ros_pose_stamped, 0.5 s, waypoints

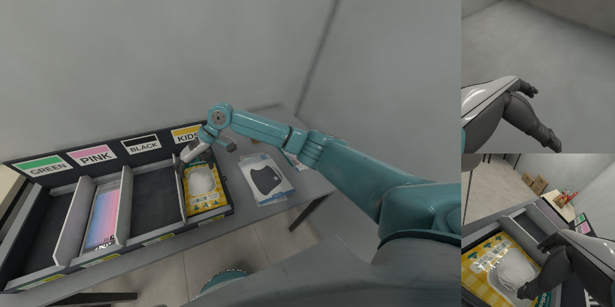R 472 -24 111, 0 0 -100, 0 100 0, 88, tips 15 -4 124, 21 98 125, 4 99 125. L 207 298 752, 83 -50 24, -45 -86 -24, 96, tips 15 12 123, 21 -106 124, 4 -106 125. Base. Head -20 48. Camera 131 -27 555, 63 -23 -74, -34 -94 0
right_pose: {position: {x: 0.4721, y: -0.0239, z: 0.1106}, orientation: {x: -0.001, y: 1.000, z: 0.001, w: 0.000}}
right_gripper: {position: 0.0876}
right_thumb: {thumb_x: 0.0149, thumb_y: -0.0044, thumb_z: 0.1240}
right_index: {index_x: 0.0211, index_y: 0.0980, index_z: 0.1252}
right_middle: {middle_x: 0.0040, middle_y: 0.0985, middle_z: 0.1255}
left_pose: {position: {x: 0.2070, y: 0.2981, z: 0.7521}, orientation: {x: 0.567, y: -0.237, z: 0.780, w: 0.114}}
left_gripper: {position: 0.0960}
left_thumb: {thumb_x: 0.0152, thumb_y: 0.0119, thumb_z: 0.1231}
left_index: {index_x: 0.0212, index_y: -0.1056, index_z: 0.1242}
left_middle: {middle_x: 0.0041, middle_y: -0.1062, middle_z: 0.1253}
base: {forward: 0.0000, left: 0.0000, turn_left: 0.000}
head: {pan: -0.349, tilt: 0.838}

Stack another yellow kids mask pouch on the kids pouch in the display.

right_pose: {position: {x: 0.4722, y: -0.0240, z: 0.1389}, orientation: {x: -0.001, y: 1.000, z: 0.001, w: 0.000}}
right_gripper: {position: 0.0880}
right_index: {index_x: 0.0211, index_y: 0.0979, index_z: 0.1256}
right_middle: {middle_x: 0.0040, middle_y: 0.0982, middle_z: 0.1253}
left_pose: {position: {x: 0.2071, y: 0.2983, z: 0.7520}, orientation: {x: 0.567, y: -0.237, z: 0.780, w: 0.114}}
base: {forward: 0.0000, left: 0.0002, turn_left: 0.000}
head: {pan: -0.347, tilt: 0.839}
